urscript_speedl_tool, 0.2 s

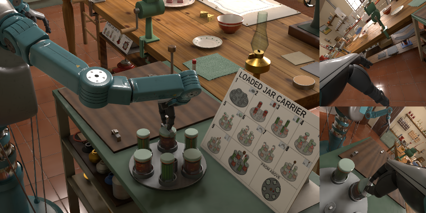R 14 928 1416, 0 100 -1, -48 0 88, 5, tips 15 33 124, 15 61 125, 7 45 63. L -548 898 2104, 0 100 0, -55 0 -83, 96, tips 15 12 123, 21 -106 124, 4 -106 125. Base. Camera 1036, -1 52 85, 100 1 0

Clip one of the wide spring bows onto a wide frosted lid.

speedl(in_tool([0.001, 0.000, 0.025, 0.00, 0.00, 0.00]), a=5) # right
rq_move(255) # right
set_thumb([0.000, 0.000, 0.000]) # right
set_index([0.000, 0.000, 0.000]) # right
set_middle([0.000, 0.000, 0.000]) # right
speedl(in_tool([0.000, 0.000, 0.000, 0.00, 0.00, 0.00]), a=5) # left
rq_move(0) # left
set_thumb([0.000, 0.000, 0.000]) # left
set_index([0.000, 0.000, 0.000]) # left
set_middle([0.000, 0.000, 0.000]) # left
set_base([0.000, 0.000, 0.00])
